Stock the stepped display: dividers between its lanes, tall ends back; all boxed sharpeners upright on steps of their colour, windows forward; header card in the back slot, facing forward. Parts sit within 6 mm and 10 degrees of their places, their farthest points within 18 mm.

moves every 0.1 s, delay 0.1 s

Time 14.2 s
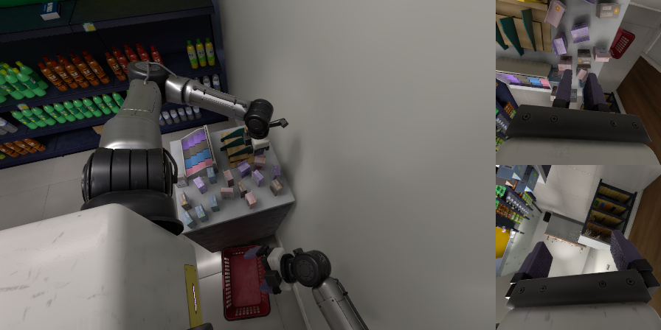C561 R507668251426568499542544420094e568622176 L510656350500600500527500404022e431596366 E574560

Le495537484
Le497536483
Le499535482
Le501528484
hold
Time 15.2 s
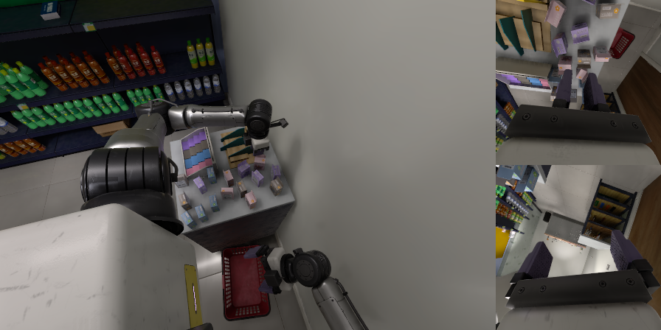C561 R507669251426568499542544420094e568622176 L510656350500600500527500404022e429619355 E574560

L491515523
L488526530
L486534533
L486537534
L487538534
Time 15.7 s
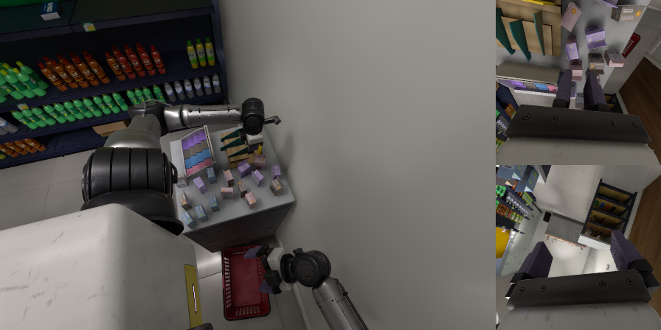C561 R507668251426568499542544420094e568622176 L505666362500600500527500404022e424618353 E574560

L487538533
L487539532
L488539531
L490537528
L491534524
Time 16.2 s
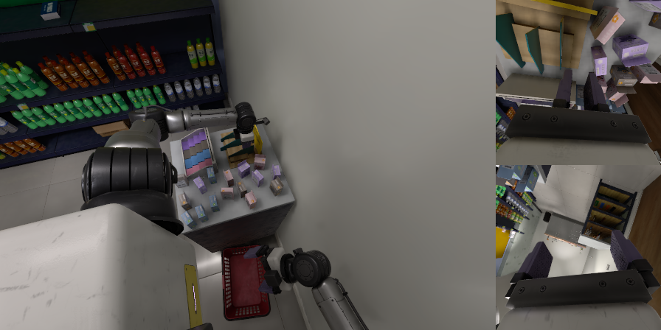C561 R507668251426568499542544420094e568622176 L499685378500600500527500404022e424622351 E574560

L493527517
L496520511
L499512506
L500507503
hold
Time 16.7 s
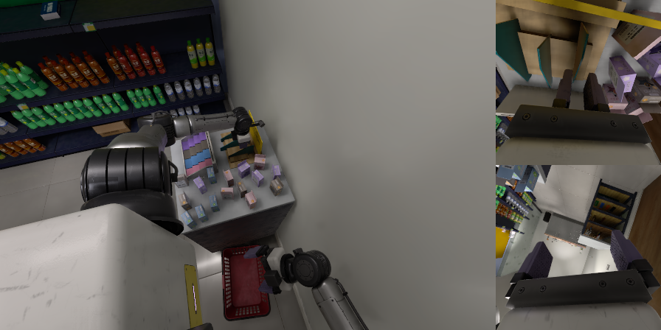C561 R507668251426568499542544420094e568622176 L495700388500600500527500404022e428627349 E574560

hold
hold
L500508500
L500518499500500500495
L501526498
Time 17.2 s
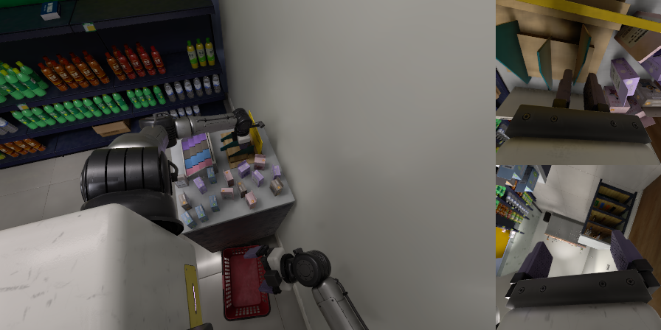C561 R507668251426568499542544420094e568622176 L495702389500600501527500404022e429627349 E574560

L500528499
L500522500500500500495
L500514500
L500506500500500500497
hold
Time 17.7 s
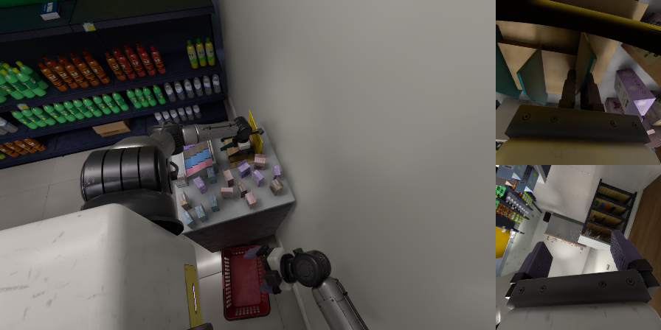C561 R507668251426568499542544420094e568622176 L495714388500600500527500404008e434633346 E574560

L500500500500500500497
hold
hold
L501500498499500500497
hold
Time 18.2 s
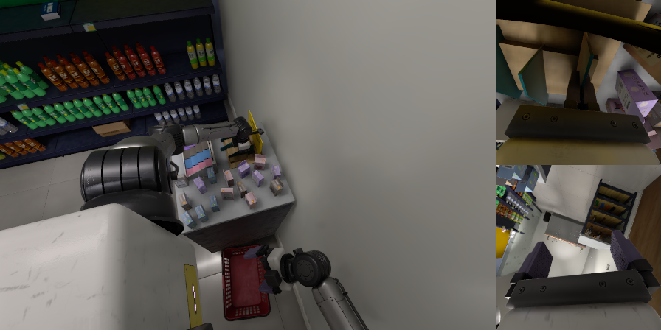C561 R507668251426568499542544420094e568622176 L495714389500600501527501404002e434633346 E574560

hold
L501493498500501500504
L501484498
L500474498
L496468497
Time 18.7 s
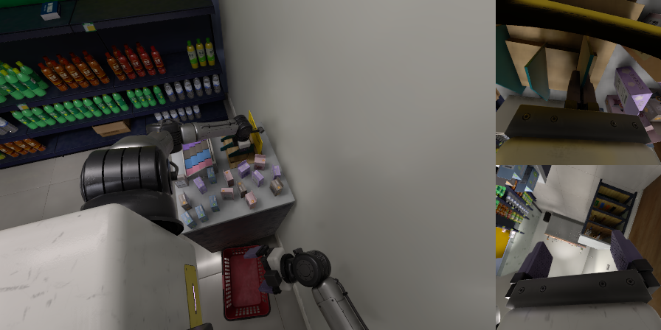C561 R507668251426568499542544420094e568622176 L495709389500600501527501404002e433632346 E574560

L486460496499500500500
L475455494e463473504
L464459491
L456466488499499501500
L451473487
